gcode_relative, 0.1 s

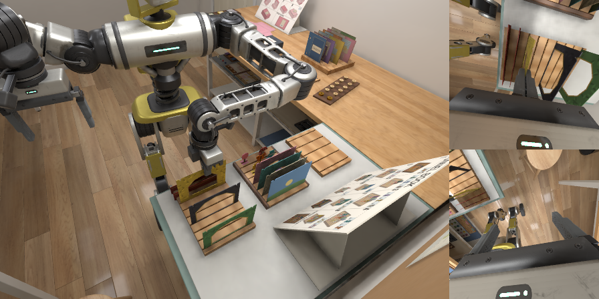R 298 -286 340, 0 0 -100, 0 -100 0, 110. L 377 18 137, 0 0 -100, 99 13 0, 1. Base. Camera 795 -110 700, -62 27 -73, 38 92 2

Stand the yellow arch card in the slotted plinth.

T2 G91 G1 X-0.2 Y3.7 Z18.7 A0.0 B0.0 C0.0 S0.0
